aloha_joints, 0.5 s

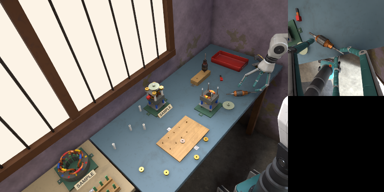R joints 86 67 -89 115 -92 72 -18, 459 -199 61, 10 22 -97, -40 -88 -24, 76, tips 0 -89 197, 19 11 199, -19 11 199. Torso joints 311. Base. Camera -256 657 1004, 72 -16 -68, -35 -92 -15
[1.495, 1.175, -1.557, 2.013, -1.604, 1.258, -0.312, 0.44, 0.000, -0.089, 0.197, 0.019, 0.011, 0.199, -0.019, 0.011, 0.199, 0.311, 0.000, 0.000, 0.000]

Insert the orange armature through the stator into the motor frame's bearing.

[1.473, 1.163, -1.567, 1.998, -1.620, 1.235, -0.325, 0.51, 0.000, -0.110, 0.192, 0.019, 0.011, 0.199, -0.019, 0.011, 0.199, 0.311, 0.000, 0.000, 0.000]
